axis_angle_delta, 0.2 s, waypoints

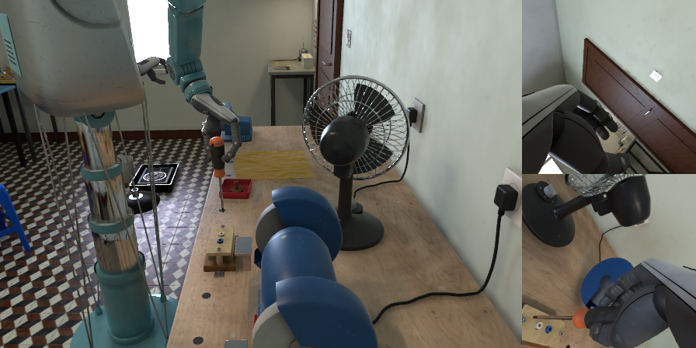R 124 -531 230, -35 -26 -90, 53 -85 4, 22, tips 15 28 124, 21 65 125, 4 67 125. L 380 298 254, 71 25 -65, -64 -13 -75, 31, tips 15 -24 124, 21 -70 126, 4 -70 125. Base. Camera -322 -1303 577, 54 74 -41, 80 -59 -2

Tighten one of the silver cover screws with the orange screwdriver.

right position: 0.5 0.4 -0.4; rotation: -0.08 0.10 0.99 21.9; gripper: 0.8; thumb: 0.2 1.9 -0.6; index: -0.1 -1.2 -0.4; middle: 0.0 -0.7 -0.2
left position: 0.0 0.0 0.0; rotation: -0.29 0.91 -0.29 0.5; gripper: 3.1; thumb: 0.0 0.0 0.0; index: 0.0 -0.1 0.0; middle: 0.0 0.0 0.0
base: 0.0 0.0 0.0
